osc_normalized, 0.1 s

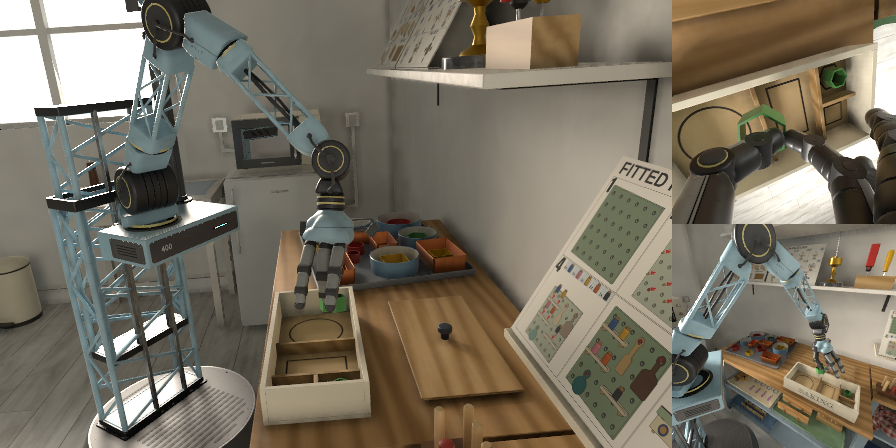R 713 -93 148, 9 -30 -95, 28 -91 32, 0, tips 0 -11 175, 30 95 176, 0 9 177, -30 95 176. Camera 1256 -890 604, -52 80 -30, 85 52 -6

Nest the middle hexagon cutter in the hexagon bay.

[0.070, -0.106, 0.010, -0.011, 0.000, -0.040, 1.00, 0.000, 0.000, 0.000, 0.000, 0.000, 0.000, 0.000, 0.000, 0.000, 0.000, 0.000, 0.000]
